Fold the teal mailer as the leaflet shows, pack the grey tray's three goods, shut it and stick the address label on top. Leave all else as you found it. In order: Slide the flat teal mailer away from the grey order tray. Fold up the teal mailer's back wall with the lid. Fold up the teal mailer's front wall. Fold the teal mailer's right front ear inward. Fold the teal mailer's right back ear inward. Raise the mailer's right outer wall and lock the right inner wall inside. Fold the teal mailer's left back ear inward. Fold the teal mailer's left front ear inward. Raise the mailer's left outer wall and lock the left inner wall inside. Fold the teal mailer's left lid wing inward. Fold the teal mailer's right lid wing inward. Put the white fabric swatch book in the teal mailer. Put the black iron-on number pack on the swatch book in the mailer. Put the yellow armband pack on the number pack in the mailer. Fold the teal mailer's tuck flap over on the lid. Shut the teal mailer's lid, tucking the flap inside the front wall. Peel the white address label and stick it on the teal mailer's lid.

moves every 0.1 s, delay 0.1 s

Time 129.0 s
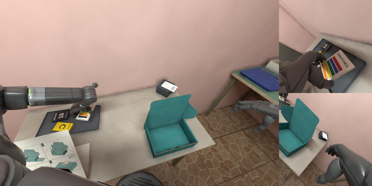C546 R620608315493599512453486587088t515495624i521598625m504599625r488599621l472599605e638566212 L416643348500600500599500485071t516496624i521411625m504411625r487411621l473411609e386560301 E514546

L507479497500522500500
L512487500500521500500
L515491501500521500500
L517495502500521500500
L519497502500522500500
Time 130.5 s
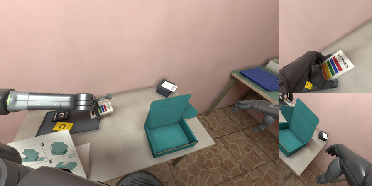C546 R620607315493599512453486587088t515495624i521598625m504599625r488599621l472599605e639566212 L441635347500600500537500407071t515496625i521411625m504411625r487411621l473411609e383556297 E514546

L534510480500516500500e511505515
L539513473500514499500
L543515467500512499500
L544516465500511499500
L545514463500511500500e534521530
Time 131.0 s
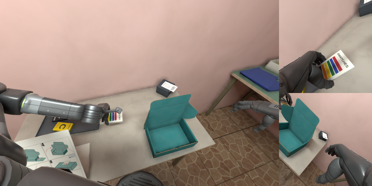C546 R620608315493599512453486587088t515495624i521598625m504599625r488599621l472599605e638566212 L458641337500600500513500401071t515496625i521411625m504411625r487411621l473411609e389560305 E514546

L544512463500510500500e540522530
L545508463500509500500e546523530
L545503463500507499500e550525527
L544497464500505499500e554524524
L544492463499504500500
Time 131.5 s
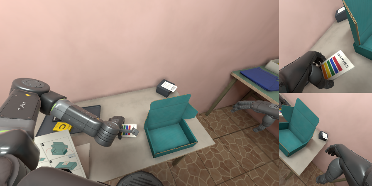C546 R620608315493599512453486587088t515495624i521598625m504599625r488599621l472599605e638566212 L479646319500600501498501400071t515496625i521411625m504411625r487411621l473411609e409571319 E514546

L545489463
L546488463e569527511
L546489467e570523506
L546490474e573507505
L547493485500497499500e571492504
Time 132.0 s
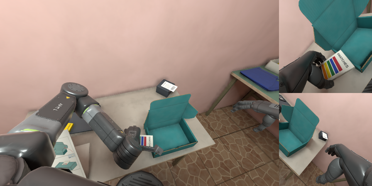C546 R620608315493599512453486587088t515495624i521598625m504599625r488599621l472599605e638566212 L501642302500600500494500400071t515496625i521411625m504411625r487411621l473411609e439583326 E514546

L550495497500495499500e563489501
L552498508500492500500e551496496
L552501518500490500500e541502492
L550503526500488500500e536502491
L548505532500486499500e531504490
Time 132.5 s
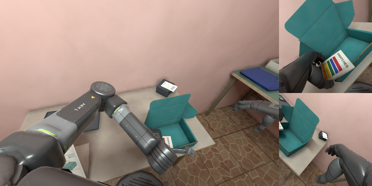C546 R620608315493599512453486587088t515495624i521598625m504599625r488599621l472599605e638566213 L524640302499600500504500400071t515496625i521411625m504411625r487411621l473411609e465581326 E514546

L541510534500486499500e524515486
L532517532500488499500e516526483
L520528525501492499500e507536479
L508539515501496499500e498544476
L499543508e492545474
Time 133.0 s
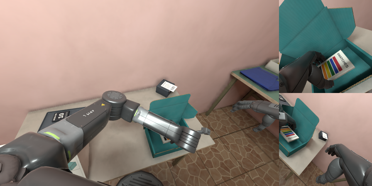C546 R620608315493599512453486587088t515495624i521598625m504599625r488599621l472599605e637566212 L543647316499600499524499403071t515496625i521411625m504411625r487411621l473411609e475590319 E514546

L496542504e491539476
L496533502e495527481
L497524501e498518486
L498514500e499511491
L498507500
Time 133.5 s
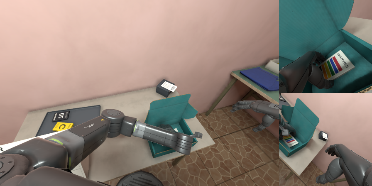C546 R620608315493599512453486587088t515495624i521598625m504599625r488599621l472599605e638566213 L543664318500600500525500403071t515496625i521411625m504411625r487411621l473411609e472605309 E514546

L499501500500500500500t500492500i500504500m500503500r500501500
Lt501500500i500500501m500500501r501500500l500499500
Lt500501500i500499500m500499500r500499500
Lt500501500i500498500m500498500r500498500l500498499
Lt500502500i500498499m500498499r500497500l500498499
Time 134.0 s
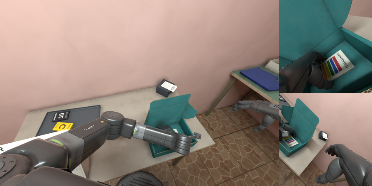C546 R620608315493599512453486587088t515495624i521598625m504599625r488599621l472599605e638566213 L543666319500600500525500403073t515498624i521410626m504410626r488410621l473411609e472606308 E514546

Lt500502500i500497500m500497500r500497500l500497499
Lt500507500i500493500m500491500r500492500l499493497
Lt500505500m500491500
Lm500492500l500495498
Lm500496500r500499500
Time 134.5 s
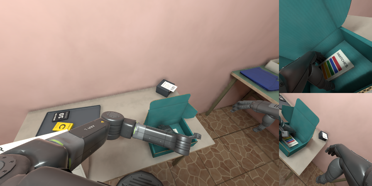C546 R620608315493599512453486587088t515495624i521598625m504599625r488599621l472599605e638566213 L543666319500600500525500403087t515504624i521403625m504402625r487402622l473406607e472607308 E514546

Lm500501500
hold
hold
L499479499
L499459497i500499500l500499500
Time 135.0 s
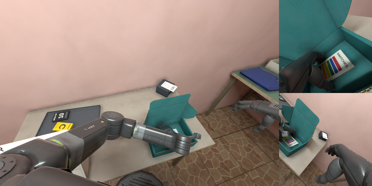C546 R620608315493599512453486587088t515495624i521598625m504599625r488599621l472599605e638566213 L543666318500600500525500403089t515505624i521402625m504401625r487401622l473402605e472607308 E514546

L499445496
L496449492500501500500t500502500i500498500m500498500r500498500l500498499e503484512
L488459481500505500500t500505500i500496500m500496500r500495500l499496498e498479517
L478470469500510500500t500502500i500498500m500498500r500498500l500498499e494469524
L466482462500513500500t500505499i500496499m500495500r500494500l500496498e488467525
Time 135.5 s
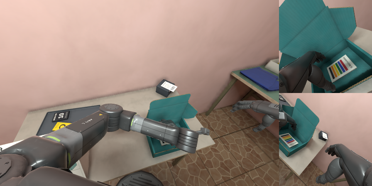C546 R620608315493599512453486587088t515495624i521598625m504599625r488599621l472599605e637566213 L541644313500600500521500402096t515509624i521398625m504398625r487398622l472399604e472600314 E514546

L457488463500513501500i500497499e484470522
L449493468499513501500e475478517
L444496475499512501500e467485514
L443499486499510500500e459486512
L444502496499508500500e458478513
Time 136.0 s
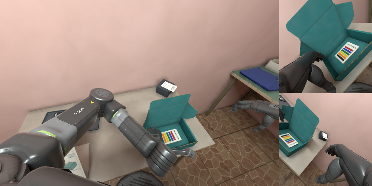C546 R620608315493599512453486587088t515495624i521598625m504599625r488599621l472599605e638566213 L519640299500600501500501400096t515512623i521394624m504394625r487393622l472396602e462588324 E514546

L446504509500505500500e451472513
L448508519500503501500e444474508
L450510529
L451511535499499501500
L451510538500498500500
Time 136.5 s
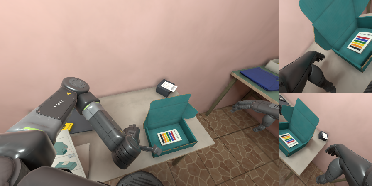C546 R620608315493599512453486587088t515495624i521598625m504599625r488599621l472599605e638566212 L496643306500600500494500400096t515512623i521394624m504394625r487393622l472396602e437577328 E514546

L452509538500497500500
L452504538500496500500
L453499538500494500500e445475474
L453493537500492500500e449477470
L453489538500490500500
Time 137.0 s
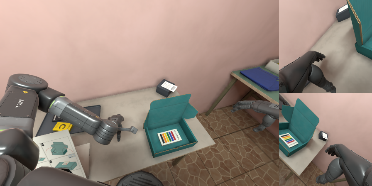C546 R620608315493599512453486587088t515495624i521598625m504599625r488599621l472599605e638566212 L474645324500600500500500400096t515512623i521394624m504394625r487393622l472396602e406566318 E514546

L453484538501489500500
L453483537501488500500
L453482536501487500500
L455484533500487500500
L457486529500485500500e482490478
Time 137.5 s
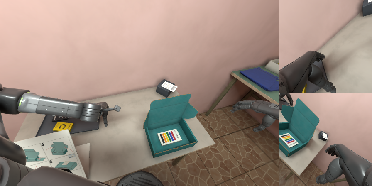C546 R620608315493599512453486587088t515495624i521598625m504599625r488599621l472599605e638566212 L452638342500600500519500402096t515512623i521394624m504394625r487393622l472396602e387558303 E514546

L457489524500483500500e487493482
L459492519500482500500e490493486
L460495515500481500500
L461495512500479501500
L462497510500478501500
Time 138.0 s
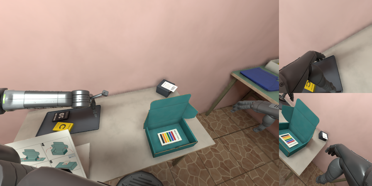C546 R620608315493599512453486587088t515495624i521598625m504599625r488599621l472599605e638566212 L433635352501600500546500411096t515512623i521394624m504394625r487393622l472396602e381554294 E514546

L462497509500478501500
L462498509501478500500
L462498508501478500500
L462498508500478500500
L463497508500479500500
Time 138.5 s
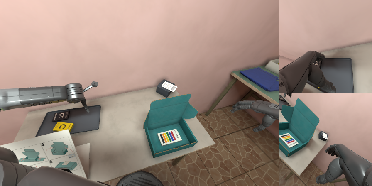C546 R620608315493599512453486587088t515495624i521598625m504599625r488599621l472599605e639566212 L415634356500600501575500433096t515512623i521394624m504394625r487393622l472396602e379555290 E514546

L463497508500478500500
L463498508500478501500
L462499508500478501500
L462501507500478501500e502498505
L461503505500478500500e503498506
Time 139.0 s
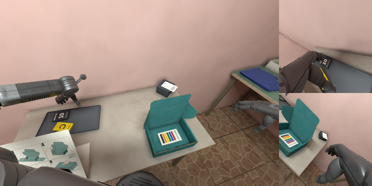C546 R620608315493599512453486587088t515495624i521598625m504599625r488599621l472599605e639566212 L397633360500600500593500464096t515512623i521394624m504394625r487393622l472396602e378555290 E514546

L460507503500478500500
L459511501500478500500
L458517498500478500500
L457522496500478500500
L456526494500478501500
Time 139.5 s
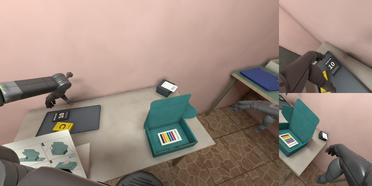C546 R620608315493599512453486587088t515495624i521598625m504599625r488599621l472599605e639566212 L378638361501600500600499499096t515512623i521394624m504394625r487393622l472396602e380555293 E514546

L458526493500480501500
L471517495500486501500
L488507498
hold
hold
